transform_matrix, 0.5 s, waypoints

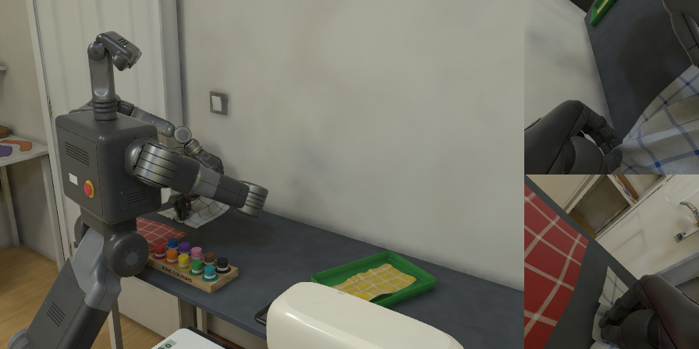R 348 190 17, 18 16 -97, -4 99 15, 0, tips 14 41 125, 22 49 125, 4 49 125, -12 50 122, -28 52 109. L 525 227 94, 29 6 -96, -26 96 -2, 0, tips 16 -42 122, 20 -57 125, 4 -56 125, -12 -51 122, -27 -53 109. Base. Camera -624 -1284 831, 64 68 -35, 73 -68 0
right matrix: -0.983 -0.039 0.179 0.348 -0.010 0.988 0.156 0.190 -0.183 0.151 -0.971 0.017; gripper: 0.000; thumb: 0.014 0.041 0.125; index: 0.022 0.049 0.125; middle: 0.004 0.049 0.125; ring: -0.012 0.050 0.122; little: -0.028 0.052 0.109
left matrix: -0.921 -0.264 0.287 0.525 -0.258 0.964 0.060 0.227 -0.293 -0.019 -0.956 0.094; gripper: 0.000; thumb: 0.016 -0.042 0.122; index: 0.020 -0.057 0.125; middle: 0.004 -0.056 0.125; ring: -0.012 -0.051 0.122; little: -0.027 -0.053 0.109
base: 0.000 0.000 0.000

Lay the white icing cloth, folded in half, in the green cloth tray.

right matrix: -0.977 -0.038 0.209 0.348 -0.002 0.986 0.170 0.198 -0.213 0.165 -0.963 0.016; gripper: 0.007; thumb: 0.017 0.034 0.123; index: 0.021 0.056 0.125; middle: 0.004 0.058 0.125; ring: -0.012 0.059 0.122; little: -0.028 0.060 0.109
left matrix: -0.921 -0.264 0.287 0.526 -0.258 0.964 0.060 0.227 -0.292 -0.019 -0.956 0.094; thumb: 0.016 -0.051 0.119; index: 0.021 -0.050 0.123; middle: 0.004 -0.053 0.124
